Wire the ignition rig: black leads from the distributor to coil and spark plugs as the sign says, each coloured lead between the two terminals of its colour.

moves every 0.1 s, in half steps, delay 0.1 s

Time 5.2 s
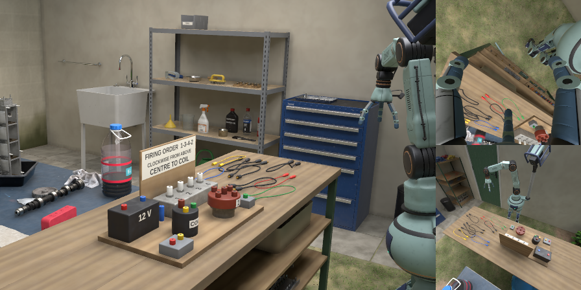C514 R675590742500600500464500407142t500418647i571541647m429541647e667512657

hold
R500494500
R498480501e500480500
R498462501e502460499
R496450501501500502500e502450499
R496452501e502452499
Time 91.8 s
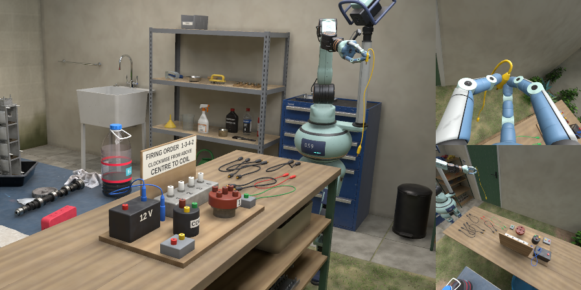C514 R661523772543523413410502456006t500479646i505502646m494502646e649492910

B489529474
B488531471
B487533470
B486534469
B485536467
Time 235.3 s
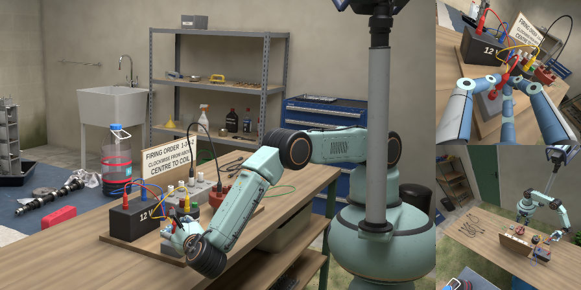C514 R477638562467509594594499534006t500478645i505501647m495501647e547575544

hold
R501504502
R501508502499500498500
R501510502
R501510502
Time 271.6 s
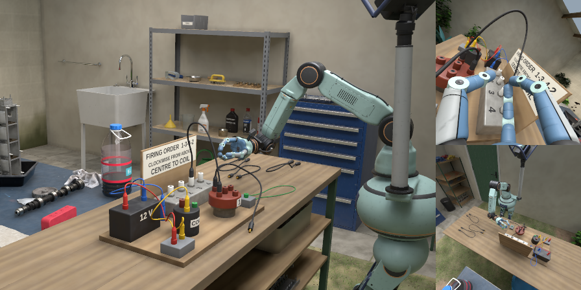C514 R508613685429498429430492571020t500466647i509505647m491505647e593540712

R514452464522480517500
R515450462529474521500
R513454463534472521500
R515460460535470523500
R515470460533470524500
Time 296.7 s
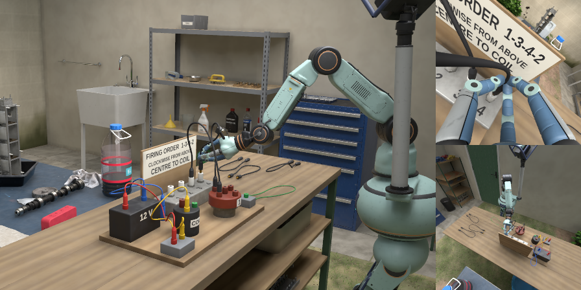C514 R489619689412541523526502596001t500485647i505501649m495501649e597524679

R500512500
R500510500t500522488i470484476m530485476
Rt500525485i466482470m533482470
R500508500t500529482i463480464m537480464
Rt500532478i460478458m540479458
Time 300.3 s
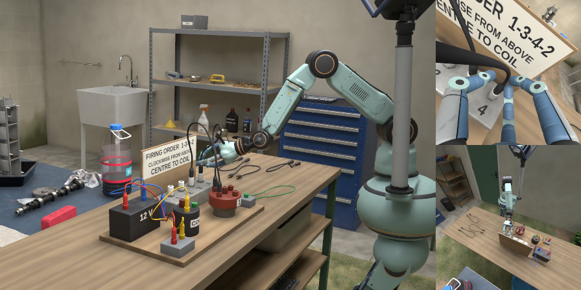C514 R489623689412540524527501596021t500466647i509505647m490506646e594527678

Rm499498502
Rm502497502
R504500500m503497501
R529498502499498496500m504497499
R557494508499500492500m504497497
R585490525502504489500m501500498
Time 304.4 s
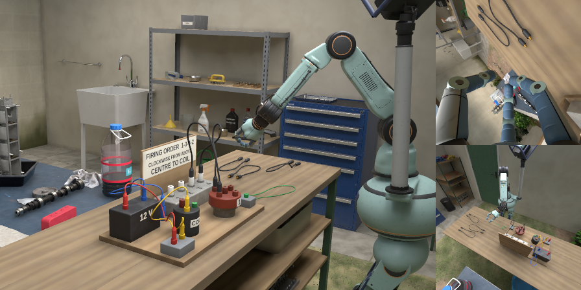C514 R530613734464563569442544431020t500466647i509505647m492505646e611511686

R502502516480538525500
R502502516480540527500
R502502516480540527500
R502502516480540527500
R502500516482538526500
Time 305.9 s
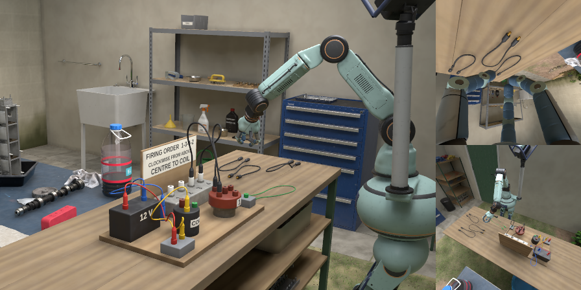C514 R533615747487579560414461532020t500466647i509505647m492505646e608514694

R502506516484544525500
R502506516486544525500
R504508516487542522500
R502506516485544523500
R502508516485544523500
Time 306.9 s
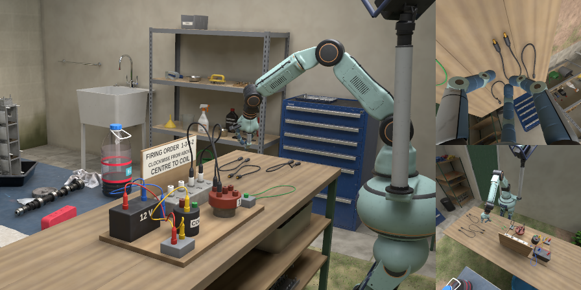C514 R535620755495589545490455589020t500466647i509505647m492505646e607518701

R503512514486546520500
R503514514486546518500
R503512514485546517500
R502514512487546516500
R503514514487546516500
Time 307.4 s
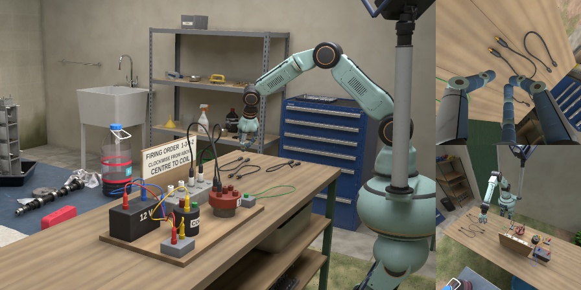C514 R536623758496594534537470588020t500466647i509505647m492505646e606521706

R502516512487546516500
R502516512487546516500
R501516513486548514500
R502516512486548514500
R502520512486548514500
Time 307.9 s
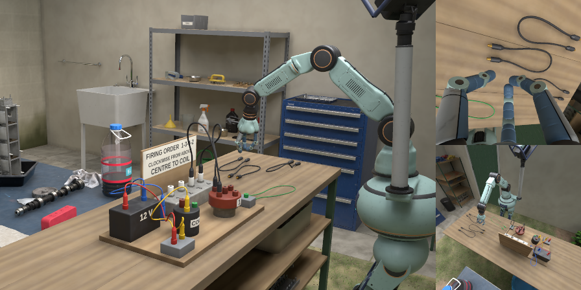C514 R536628761496597524576488564020t500466647i509505647m492505646e605524711

R502518510485548512500
R502520512485548510500
R502520512485548510500
R502520510485546510500
R504522511485548510500
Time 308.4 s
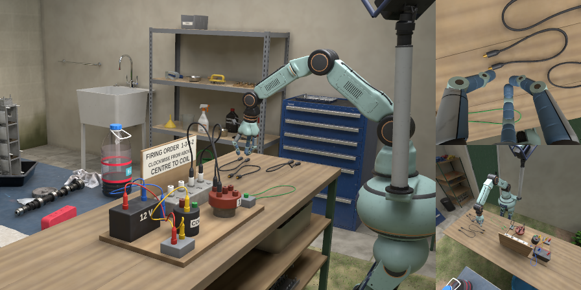C514 R536633764493599512597504524020t500466647i509505647m492505646e605528716

R504524511484548508500
R502522510483546507500
R500514506491528504500
R501504502
hold
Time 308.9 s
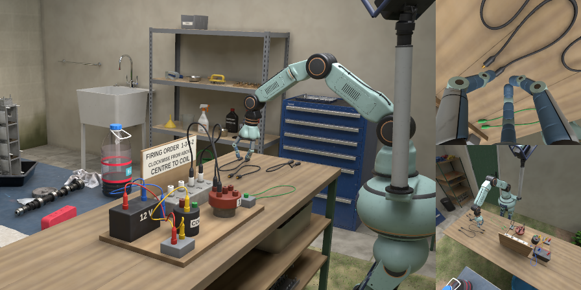C514 R537638766490599504599510487020t500466647i509505647m492505646e604532722

hold
R501510504493520503500
R505522507485542506500
R503526507485544506500
R500526504486536503500
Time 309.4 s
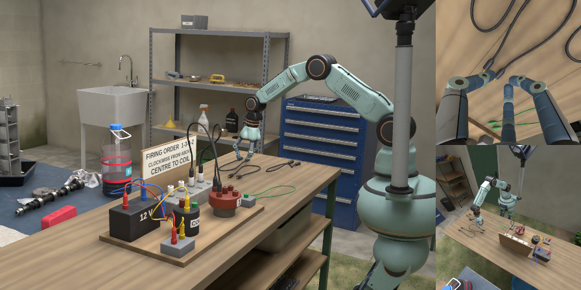C514 R538641767488599499594512468020t500466647i509505647m492505646e605533723

R498534501489522500500
R498540501495510498500
R498526501
hold
R499500498
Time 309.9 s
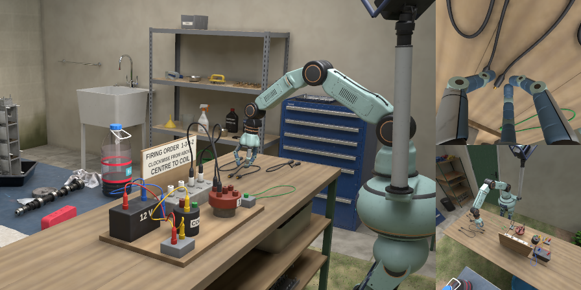C514 R537649767487599495588509454020t500466647i509505647m492505646e603539727

hold
R500500500
hold
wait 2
R500512500496500501500
R500526500494500502500
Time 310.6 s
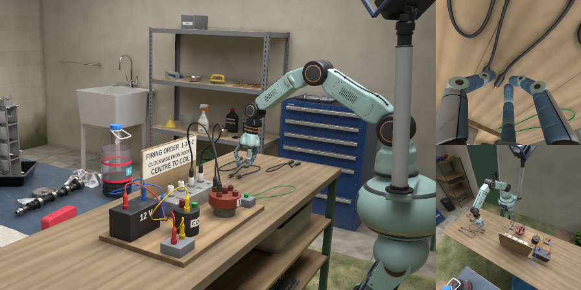C514 R537649767487599495588509454020t500466647i509505647m492505646e602539727

R500536500493500503500
R499538498493500503500
R499532498495500504500
R500524500495500504500
R500510500
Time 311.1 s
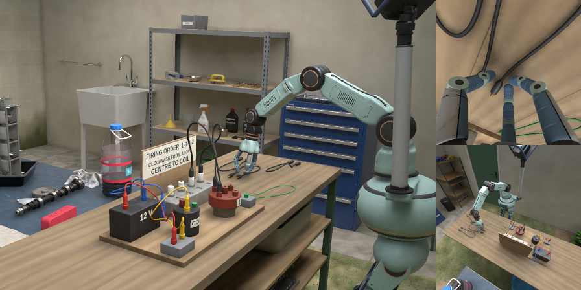C514 R537657767485598489588509454020t500466647i509505647m492505646e601545730

hold
R500500500
hold
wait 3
R499506498t500505500i495497499m504498500
R497510499
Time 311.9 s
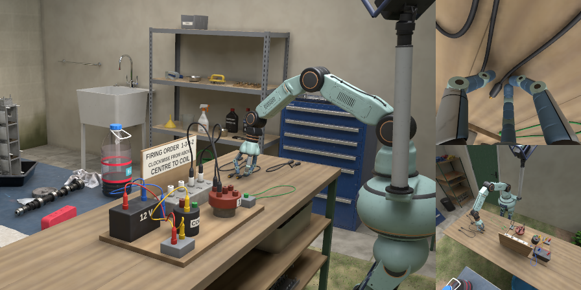C514 R537659767484598488588509454020t500466647i509505647m492505646e601546731

Rt500505500m504497500
Rt500505500i497499500
Rt500505500
Rt500505500
Rt500505500
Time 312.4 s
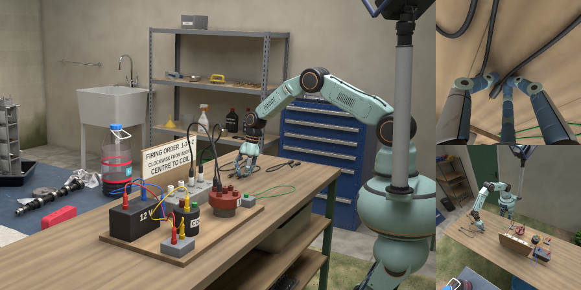C514 R537660767484598488588509454010t500474647i506502647m493503648e601547731

Rt500505500
Rt500505500
Rt500505500
Rt500505500
Rt500505500i495498500m507497499
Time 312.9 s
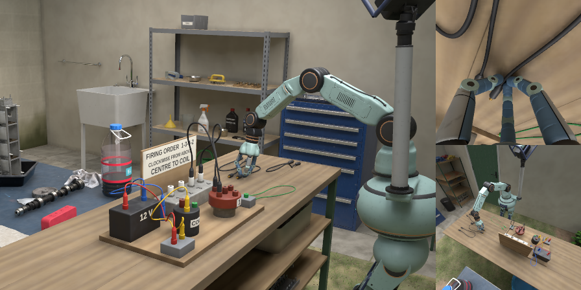C514 R536660767484598488588509454005t500482647i505502647m493503648e601547731

Rt500506500
Rt500507499i495498499
Rt500508498
Rt500517491i479489485m523488484
Rt500530481i464480467m538480465
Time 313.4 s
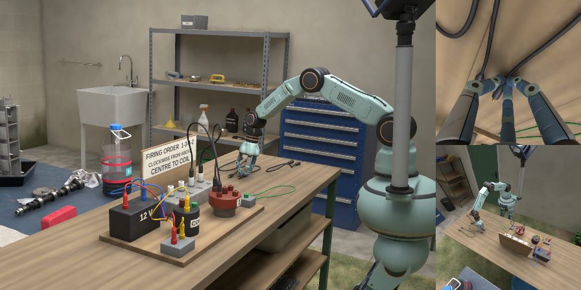C514 R536659767484598488588509454002t500485649i505502649m493502650e601547731

Rt500539470i456475447m545475445
Rt500538471i456476448m545475446
hold
hold
hold
R500476500503500501500
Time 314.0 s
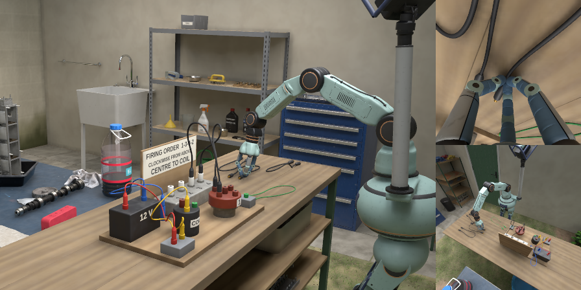C514 R537659767484598488588509454000t500486648i505501648m495501649e601547731

R499444498504500505500
R501410497508498510500t500533476i460478457m541478456
R502392495512496515500t500528482i465481467m536481466
R503386492514494520500t500523487i471484476m530484475
R502386489518492523500t500520489i473486480m527486479
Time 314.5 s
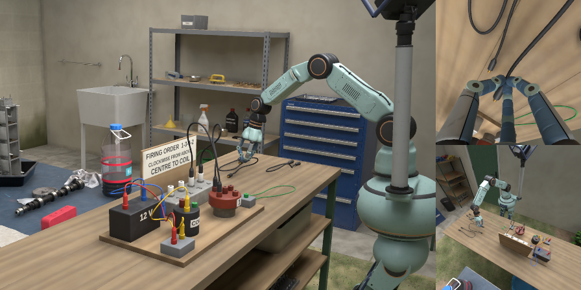C514 R536639766475597495588521457000t500486648i505501648m495502649e607532725

R502386489521490522500
R503386486524490523500
R504388483525492525500
R502390484526492524500
R502390484530490523500
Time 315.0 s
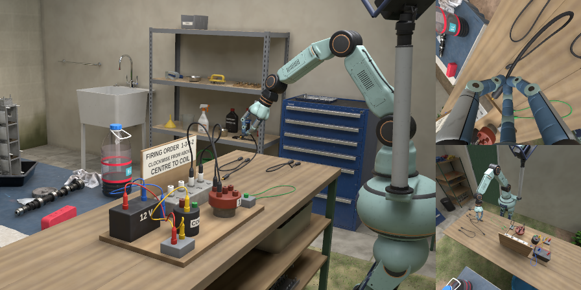C514 R537607763453587513583549472000t500486648i505502649m495501649e623509711

R502390484533490524500t500524485i469483474m531483473
R504388481534492526500t500527483i465481469m535481468
R504388481535494525500t500531480i462479463m538479462
R502390484537494522500t500533476i460478457m541478456
R501398485534496521500t500536473i457476451m543476450
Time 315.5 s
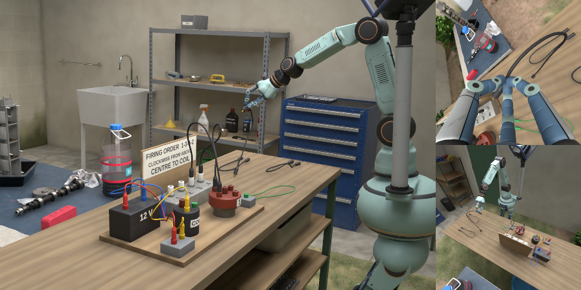C514 R537575759433566534570571498000t500486648i505502648m495501649e642496695

R500428489524498517500t500537471i456476448m544476447
R500456494514498509500
R498472494510498505500
R498474494510498505500
R500474496508500505500
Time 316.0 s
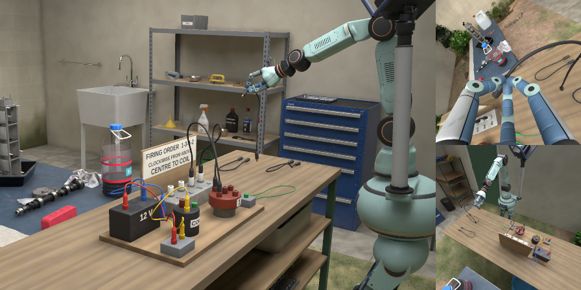C514 R537559756426551543562578513000t500486648i505501648m495501649e651493688

R503474497508502505500
R501476497510502505500
R500474496510500505500t500533476i460478457m541478456
R501452485516500509500t500528482i465481467m536481466
R501420470528500513500t500523487i471484476m530484475
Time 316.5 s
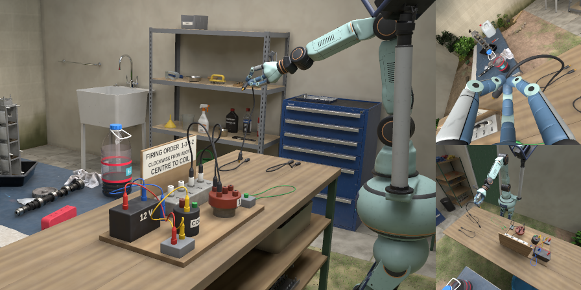C514 R537551755423543548557579521000t500486648i505502648m495501649e654492686

R505404451534500517500t500520489i473486480m527486479
R509410434534498517500t500522487i471484477m530484476
R509426419531494514500t500526484i467482471m533482470
R508444405528492511500t500529481i464480466m537480465
R510462393526490507500t500532478i461478460m540479459
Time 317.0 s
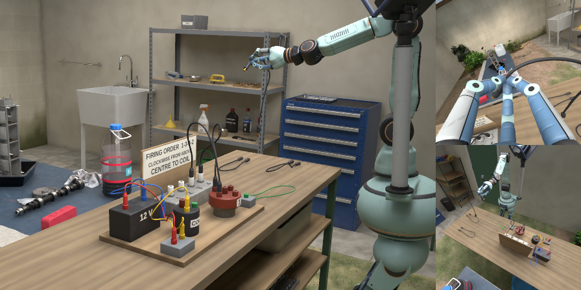C514 R539528738418517555546576545000t500486648i505502649m495501649e667491680

R512478388525488503500t500535475i458477454m542477453
R512490386522488502500t500537471i456476448m544476447
R510498389520488501500
R510502387521488498500
R512502386520486497500
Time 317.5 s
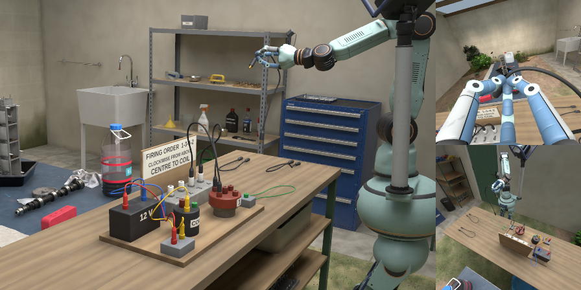C514 R542524708413503549538565565000t500486647i505501648m495501649e677491682

R511506384520486497500
R511514384519486495500
R509524389521486492500
R509534391524488489500
R510550398525490486500
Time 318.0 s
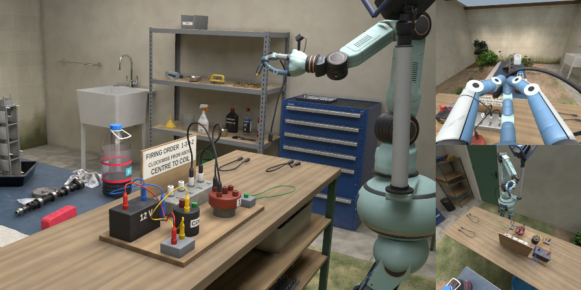C514 R545527677408500539533549580000t500486647i505501648m495501649e674491687

R508566405528490483500
R505572425528494483500
R505576442528496483500t500535474i458477453m543477452
R503568458524498484500t500530480i463480463m538480462
R504552471519500488500t500525485i468483473m533483472
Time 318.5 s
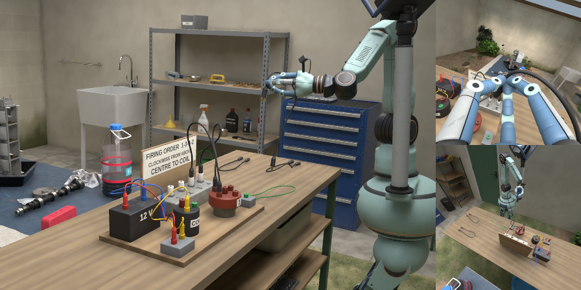C514 R547546656406505534534522591000t500486647i505501648m495501649e660491681

R502532484512500491500t500520489i473486480m527486479
R500512494
R500502500i473486479
hold
hold
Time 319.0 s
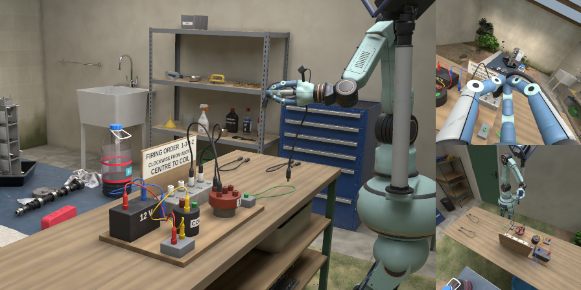C514 R548551653406507535535514593000t500486648i505502649m495501649e655492676

hold
hold
hold
hold
hold
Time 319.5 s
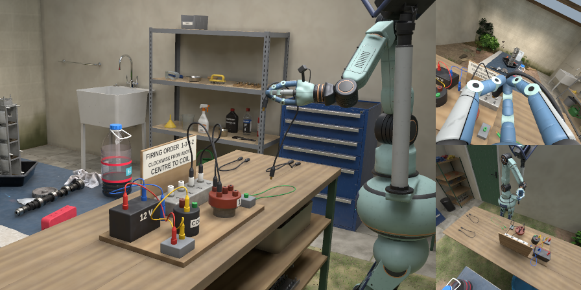C514 R548551653406507535535514593000t500486648i505502649m495501649e655492676

hold
hold
hold
hold
hold
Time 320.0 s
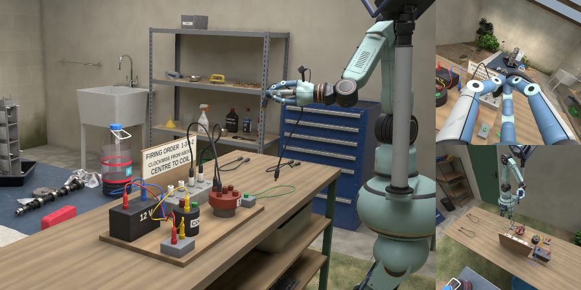C514 R548551653406507535535514593000t500486648i505502649m495501649e655492676

hold
hold
hold
hold
hold
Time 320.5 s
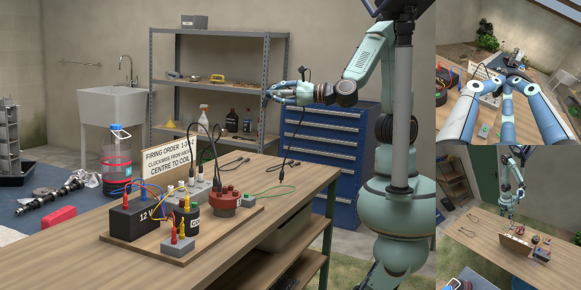C514 R548551653406507535535514593000t500486648i505502649m495501649e655492676

hold
hold
hold
hold
hold
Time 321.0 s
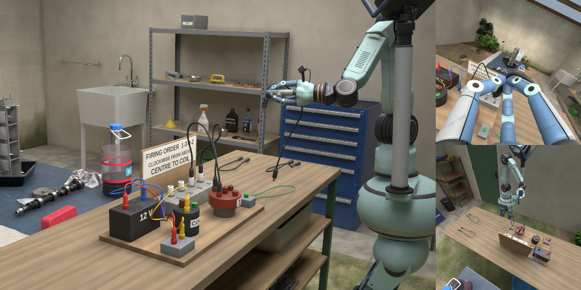C514 R548551653406507535535514593000t500486648i505502649m495501649e655492676

hold
hold
hold
hold
hold
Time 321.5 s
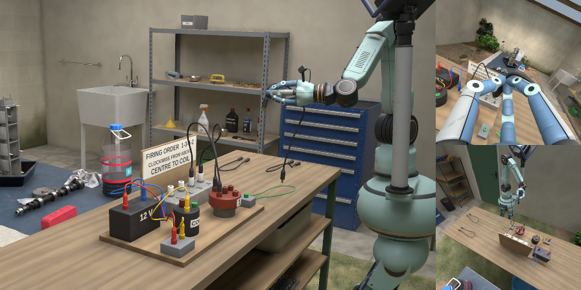C514 R548551653406507535535514593000t500486648i505502649m495501649e655492676

hold
hold
hold
hold
hold
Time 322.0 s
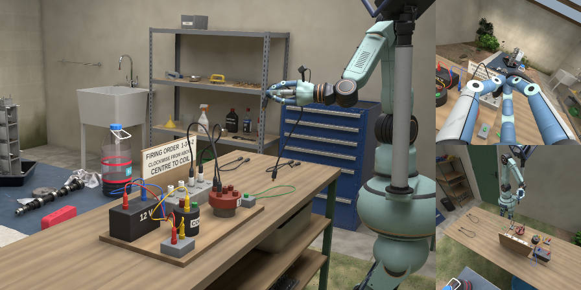C514 R548551653406507535535514593000t500486648i505502649m495501649e655492676

hold
hold
hold
hold
hold
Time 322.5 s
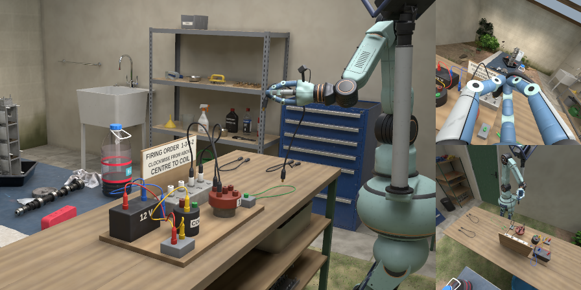C514 R548551653406507535535514593000t500486648i505502649m495501649e655492676

hold
hold
hold
hold
hold
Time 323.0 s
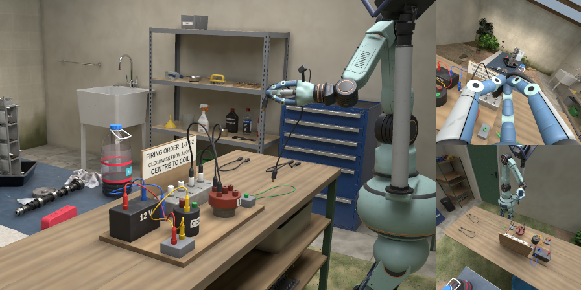C514 R548551653406507535535514593000t500486648i505502649m495501649e655492676

hold
hold
hold
hold
hold
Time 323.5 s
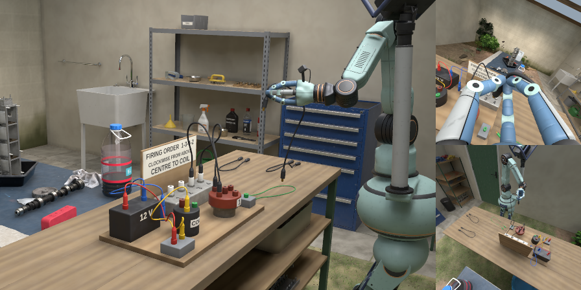C514 R548551653406507535535514593000t500486648i505502649m495501649e655492676

hold
hold
hold
hold
hold
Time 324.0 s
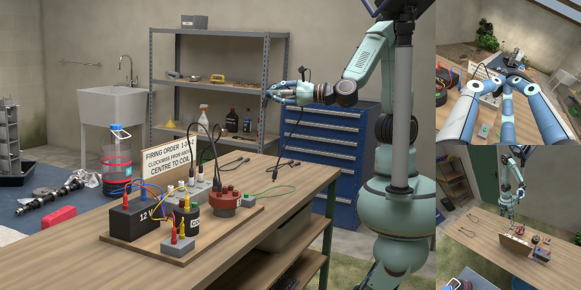C514 R548551653406507535535514593000t500486648i505502649m495501649e655492676

hold
hold
hold
hold
hold
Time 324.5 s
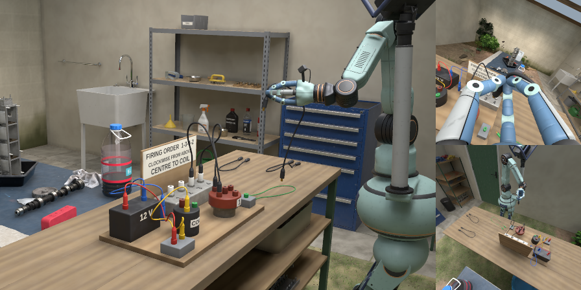C514 R548551653406507535535514593000t500486648i505502649m495501649e655492676

hold
hold
hold
hold
hold
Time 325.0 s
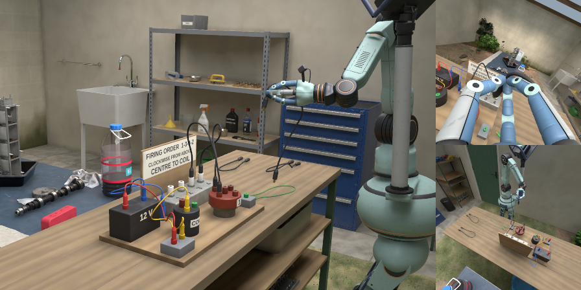C514 R548551653406507535535514593000t500486648i505502649m495501649e655492676

hold
hold
hold
hold
hold
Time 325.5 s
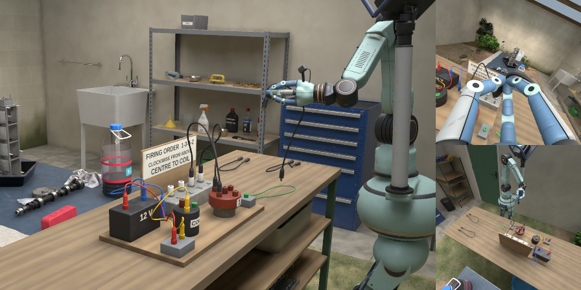C514 R548551653406507535535514593000t500486648i505502649m495501649e655492676

hold
hold
hold
hold
hold
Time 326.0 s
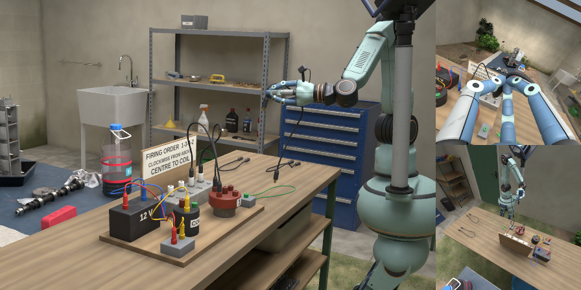C514 R548551653406507535535514593000t500486648i505502649m495501649e655492676

hold
hold
hold
hold
hold
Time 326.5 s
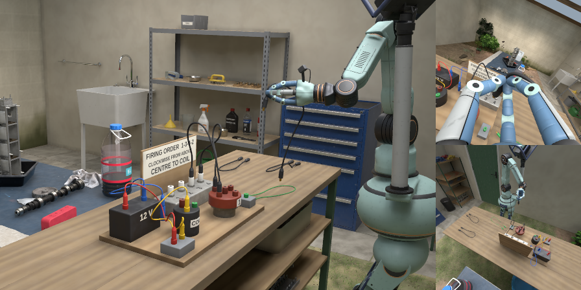C514 R548551653406507535535514593000t500486648i505502649m495501649e655492676

hold
hold
hold
hold
hold
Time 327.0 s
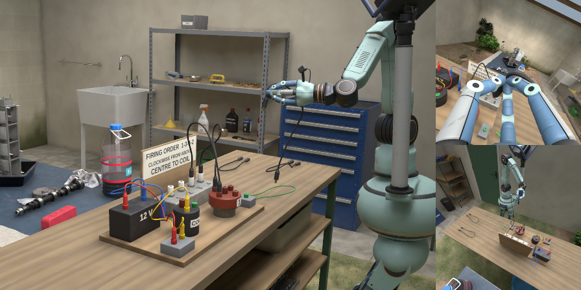C514 R548551653406507535535514593000t500486648i505502649m495501649e655492676

hold
hold
hold
hold
hold
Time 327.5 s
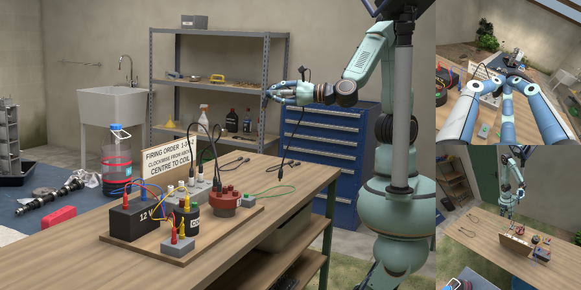C514 R548551653406507535535514593000t500486648i505502649m495501649e655492676

hold
hold
hold
hold
hold
